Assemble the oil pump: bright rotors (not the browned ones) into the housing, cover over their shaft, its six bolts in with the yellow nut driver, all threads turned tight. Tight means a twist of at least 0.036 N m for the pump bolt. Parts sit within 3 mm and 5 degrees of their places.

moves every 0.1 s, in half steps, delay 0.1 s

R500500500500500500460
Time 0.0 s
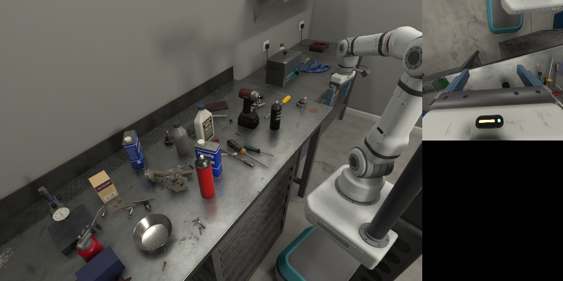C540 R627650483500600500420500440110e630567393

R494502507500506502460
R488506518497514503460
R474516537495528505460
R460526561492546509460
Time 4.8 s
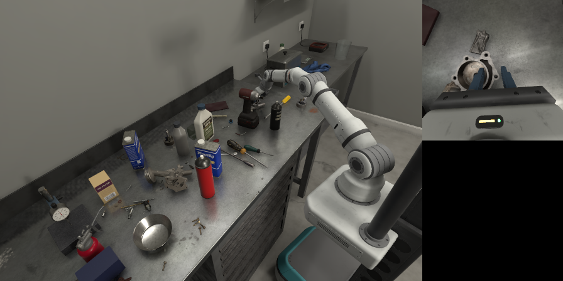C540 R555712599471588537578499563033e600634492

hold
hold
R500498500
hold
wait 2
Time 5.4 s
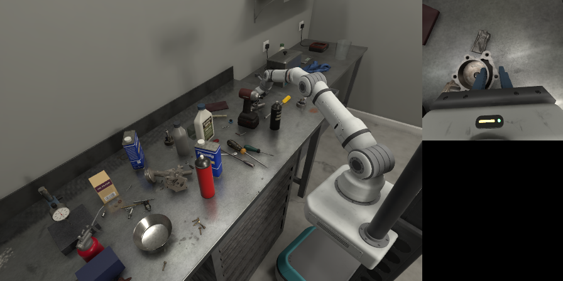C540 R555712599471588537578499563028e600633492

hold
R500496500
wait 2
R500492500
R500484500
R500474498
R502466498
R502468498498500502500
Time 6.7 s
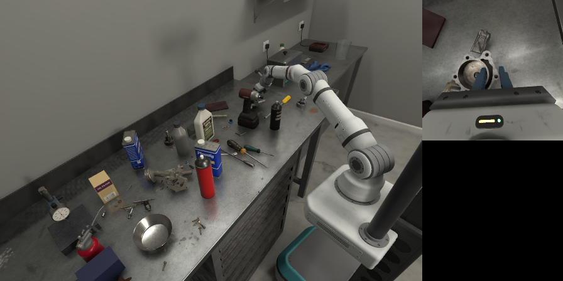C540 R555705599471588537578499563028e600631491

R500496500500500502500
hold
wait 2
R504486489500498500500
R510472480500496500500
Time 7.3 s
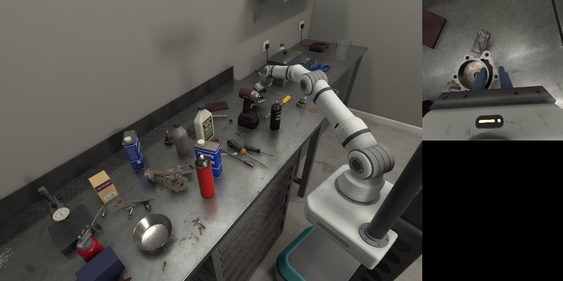C540 R555705599470588537578500563028e600631491

R519448461500490498500
R526430446499486496500
R533410431499482494500
R537398422497480493500
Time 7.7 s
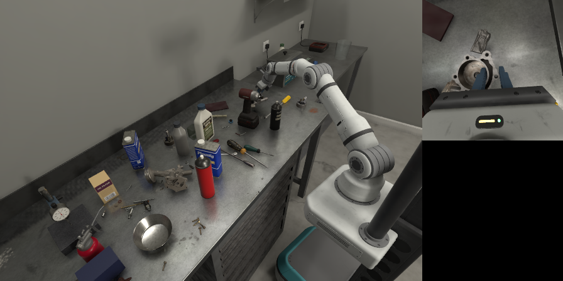C540 R558697593470589536574498568028e603619486

R540392417497480493500
R540392417497480493500
R540394417499478494500
R540394417500478492500
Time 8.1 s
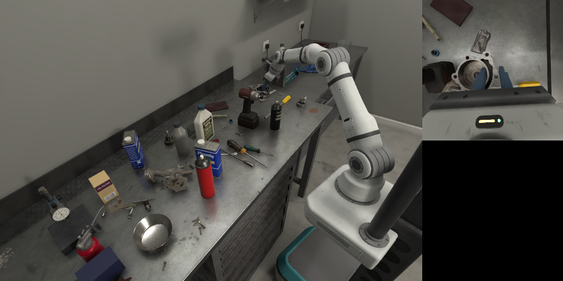C540 R566674575470590530562494578028e610594468

R540392417498478491500
R540392418498478491500
R540394418497478493500
R540394418497478493500
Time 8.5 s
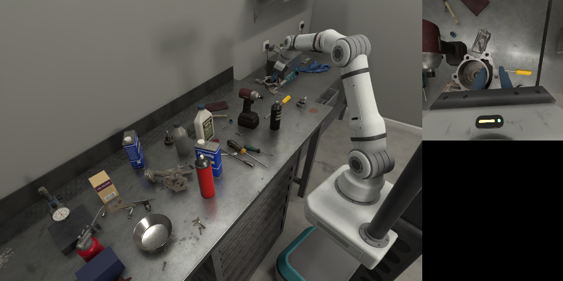C540 R573656561471592526550491586028e614584456

R540392417497478493500
R542392417500480492500
R542392419500480492500
R540392418498478491500
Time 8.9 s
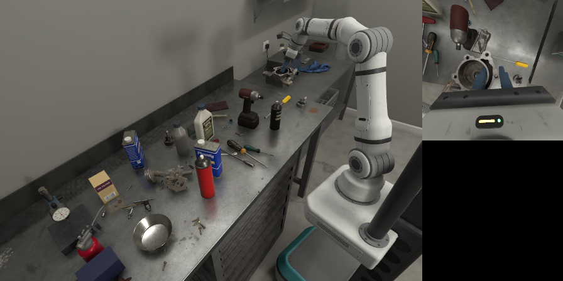C540 R582632542473594522535489593028e621574437

R540394418498478491500
R540394418497478493500
R540392417499478494500
R540392418500478492500
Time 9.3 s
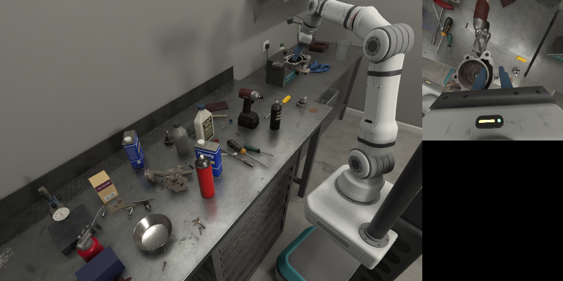C540 R590612526475595517519488597028e625570424

R540392418498478491500
R539394420498478491500
R537404422498478491500
R530422427497474493500
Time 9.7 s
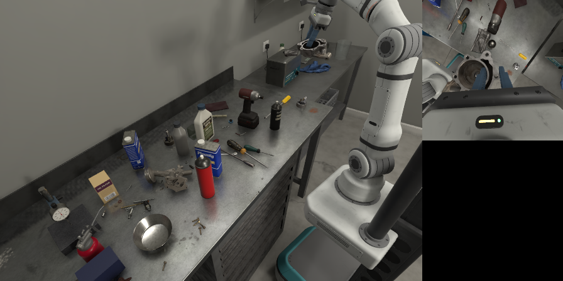C540 R596593512477596514505487599028e626568417

R513462437495464495500
R494506450493456494500
R473556462491446496500
R459590471488440498500
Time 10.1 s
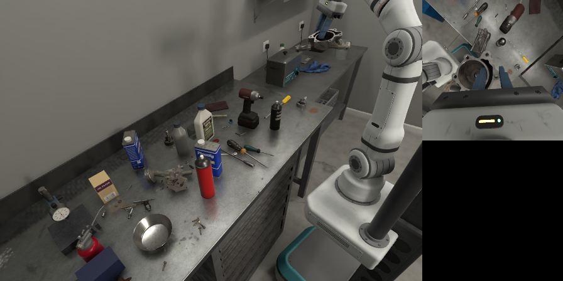C540 R599585499479597507482489598028e627567412

R454610476486436499500
R451616479486434497500
R451616479488434498500
R452616477488434499500
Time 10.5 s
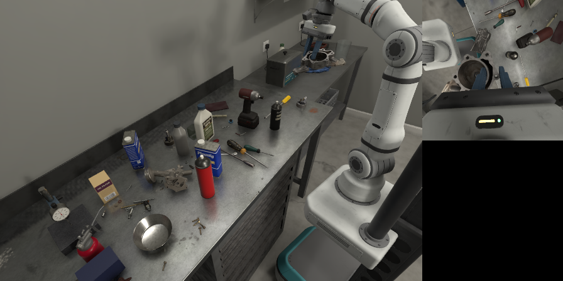C540 R590606494481598490442497581028e627567411

R454616478486434499500
R453616480486434497500
R453616482488436498500
R455616482488436498500
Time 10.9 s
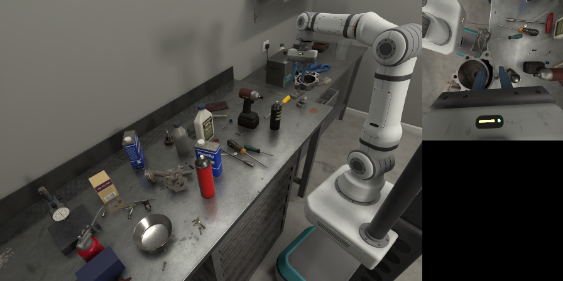C540 R581630490490596475411502546028e623568418

R457614483488434498500
R457614483488434498500
R455614482488436498500
R457616483488436498500
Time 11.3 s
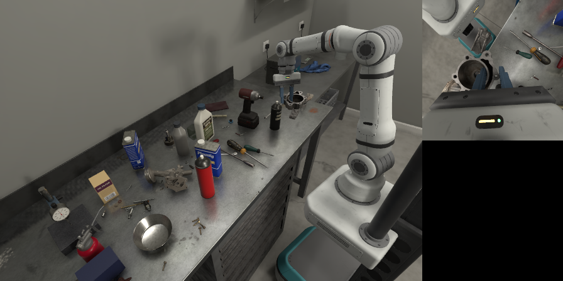C540 R571654486504594466400505501028e614572429

R456616485490434498500
R456616487490434498500
R456612487490436498500
R457612489490440498500
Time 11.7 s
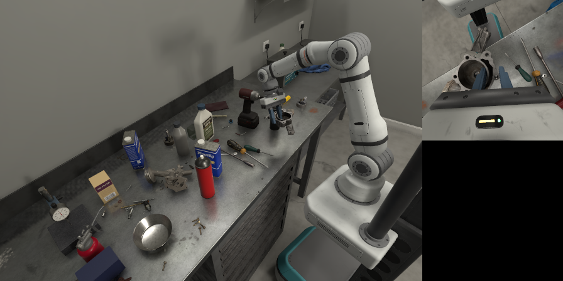C540 R562679483522591465411504456028e600579440

R463604490490448498500
R471592492492458498500
R482572496496474499500
R490554498500486500500
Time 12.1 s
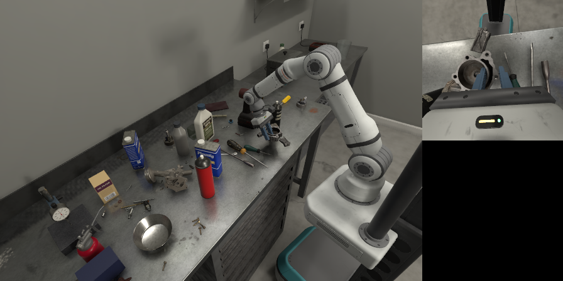C540 R554701481536588469433500425028e585590447

R498532500
R500518498
hold
R500500500
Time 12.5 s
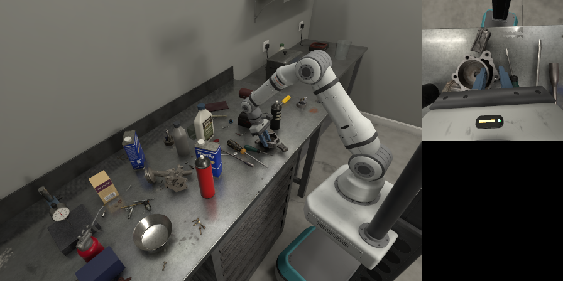C540 R553709481537588471438500421028e580594450

hold
hold
R500496500502500498500
hold
hold
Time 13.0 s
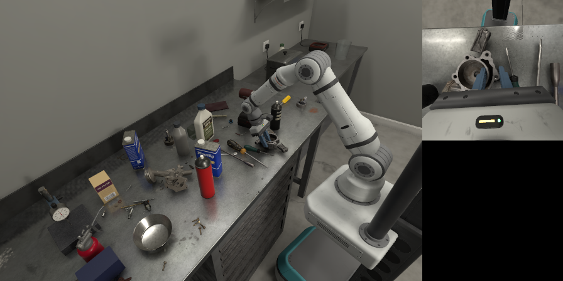C540 R553710481537588471438500421028e580594450

hold
R502496502500500498500
R502498502
R500504500
R500508500
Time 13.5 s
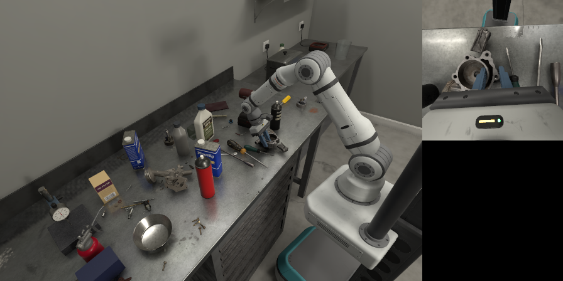C540 R553710481538588471438501421028e580594450

R500510500
R500496500
hold
R500496500
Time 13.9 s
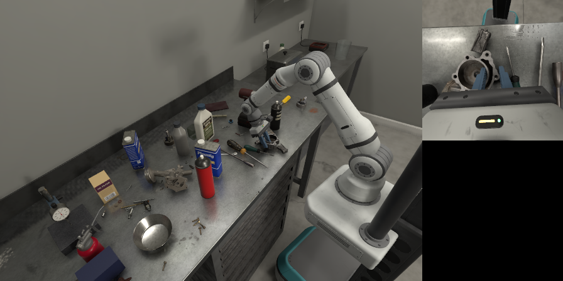C540 R553711481538588471438501421028e580594450

hold
hold
hold
R500498500500500500514
hold
